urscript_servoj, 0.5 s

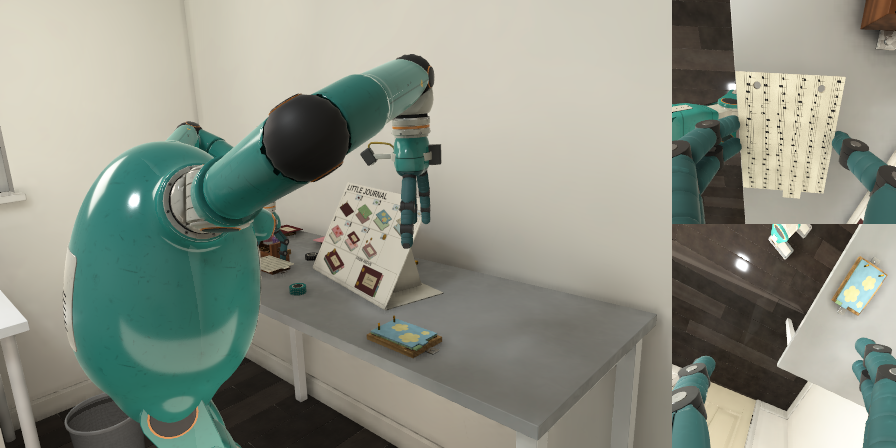R joints 89 110 -57 121 117 -99 -9, 310 -384 325, 0 0 -100, 68 73 0, 126, tips 0 -75 146, 12 74 147, -12 74 147. L joints 83 94 -91 139 -95 67 79, 278 299 91, -5 -1 -100, 96 26 -5, 83, tips 0 52 145, 12 -48 146, -12 -48 147. Torso joints 478. Base. Camera -166 -1067 539, 43 87 -24, 89 -45 -6
servoj([1.5540, 1.9136, -0.9934, 2.1160, 2.0438, -1.7316, -0.1643]) # right
rq_move(0) # right
set_thumb([0.000, -0.075, 0.146]) # right
set_index([0.012, 0.074, 0.147]) # right
set_middle([-0.012, 0.074, 0.147]) # right
servoj([1.4403, 1.6334, -1.5825, 2.4312, -1.6583, 1.1748, 1.3727]) # left
rq_move(88) # left
set_thumb([0.000, 0.052, 0.145]) # left
set_index([0.012, -0.048, 0.146]) # left
set_middle([-0.012, -0.048, 0.147]) # left
set_torso([0.478])
set_base([0.000, 0.000, 0.0000])

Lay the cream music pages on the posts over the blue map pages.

servoj([1.5533, 1.9139, -0.9942, 2.1155, 2.0438, -1.7300, -0.1651]) # right
servoj([1.5476, 1.0991, -1.5145, 2.2685, -1.6498, 1.2881, 1.7627]) # left
rq_move(117) # left
set_thumb([0.000, 0.048, 0.145]) # left
set_index([0.012, -0.045, 0.147]) # left
set_middle([-0.012, -0.044, 0.147]) # left
set_base([0.000, 0.000, -0.0002])
